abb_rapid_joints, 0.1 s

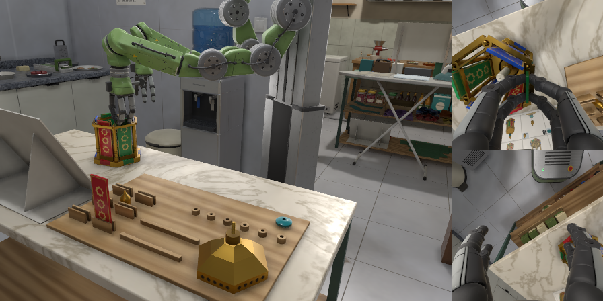R joints 13 -26 87 56 109 161 6, 451 -285 1000, 0 0 -100, 0 100 0, 126, tips 18 -74 147, 18 74 147, -18 74 147, -18 -74 147. L joints -21 27 45 36 128 137 75, 595 -2 982, 0 0 -100, -27 96 0, 0, tips 19 6 146, 18 -8 146, -18 -8 146, -18 7 146. Torso joints 760. Base. Camera 789 1179 1315, -42 -84 -35, -90 44 3
T_ROB_R: MoveAbsJ [13.3,-26.0,87.1,56.1,108.9,160.6,5.7], vmax, fine, tool0;
T_ROB_R: g_MoveTo 126.1;
T_ROB_R: Set_thumb [18.4,-73.8,146.7];
T_ROB_R: Set_index [18.4,73.7,146.7];
T_ROB_R: Set_middle [-18.4,73.7,146.7];
T_ROB_R: Set_ring [-18.4,-73.7,146.7];
T_ROB_L: MoveAbsJ [-21.2,26.8,44.7,36.2,128.5,136.6,75.3], vmax, fine, tool0;
T_ROB_L: g_MoveTo 0.0;
T_ROB_L: Set_thumb [18.6,6.4,146.5];
T_ROB_L: Set_index [18.4,-8.4,146.0];
T_ROB_L: Set_middle [-18.4,-8.0,146.1];
T_ROB_L: Set_ring [-18.4,7.5,146.1];
Set_torso [760.3];
Set_base [0.0,0.0,0.0];

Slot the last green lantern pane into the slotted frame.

T_ROB_L: MoveAbsJ [-21.1,26.9,44.7,36.1,128.4,136.8,75.2], vmax, fine, tool0;
T_ROB_L: Set_thumb [18.6,7.4,146.5];
T_ROB_L: Set_index [18.4,-7.4,146.1];
T_ROB_L: Set_middle [-18.4,-7.0,146.1];
T_ROB_L: Set_ring [-18.4,6.5,146.1];
